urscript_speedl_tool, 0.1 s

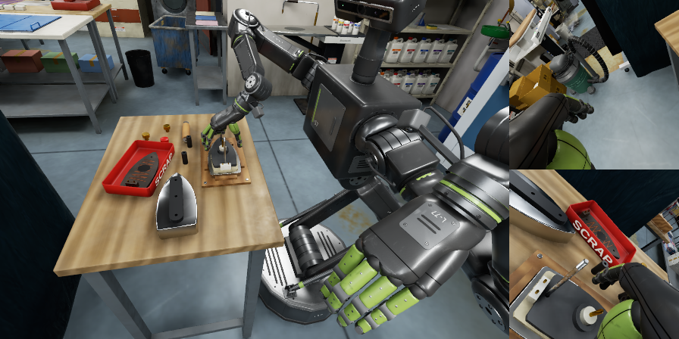R -74 483 679, -2 100 3, -98 -1 -19, 96, tips 15 -9 124, 24 102 125, 7 103 126, -10 41 65, -22 40 59. L 164 308 154, -1 100 0, 89 1 45, 96, tips 15 12 123, 21 -106 124, 4 -106 125, -13 -107 122, -28 -104 102. Base. Camera 1406, 4 65 76, 100 -6 0

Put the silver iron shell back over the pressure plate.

speedl(in_tool([-0.005, -0.001, -0.228, 0.00, 0.00, 0.00]), a=5) # right
rq_move(0) # right
set_thumb([0.000, 0.000, 0.000]) # right
set_index([0.000, 0.000, 0.000]) # right
set_middle([0.000, 0.000, 0.000]) # right
set_ring([0.000, 0.000, 0.000]) # right
set_little([0.000, 0.000, 0.000]) # right
speedl(in_tool([0.000, 0.000, 0.000, 0.00, 0.00, 0.00]), a=5) # left
rq_move(0) # left
set_thumb([0.000, 0.000, 0.000]) # left
set_index([0.000, 0.000, 0.000]) # left
set_middle([0.000, 0.000, 0.000]) # left
set_ring([0.000, 0.000, 0.000]) # left
set_little([0.000, 0.000, 0.000]) # left
set_base([0.000, 0.000, 0.00])
